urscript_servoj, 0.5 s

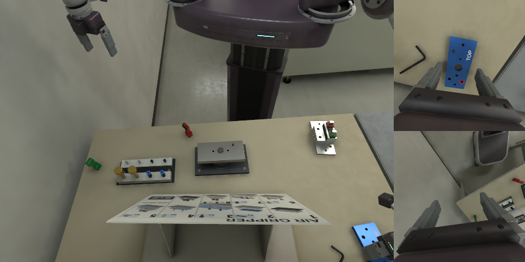R joints 60 21 25 116 0 19 -60, 219 -459 277, 0 0 -100, 0 100 0, 94. L joints 37 88 9 50 0 34 -5, 457 484 37, 0 0 -100, -53 85 0, 78. Torso joints 937. Base. Camera 699 155 719, -50 -31 -81, -39 91 -10
servoj([1.0433, 0.3614, 0.4325, 2.0207, -0.0011, 0.3284, -1.0422]) # right
rq_move(0) # right
servoj([0.6406, 1.5286, 0.1519, 0.8644, -0.0032, 0.5938, -0.0810]) # left
rq_move(43) # left
set_torso([0.937])
set_base([0.000, 0.000, 0.0000])

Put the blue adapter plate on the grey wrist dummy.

servoj([0.6389, 1.6083, 0.1337, 0.7982, 0.0086, 0.5942, -0.0978]) # left
rq_move(65) # left
set_base([0.000, 0.000, -0.0001])
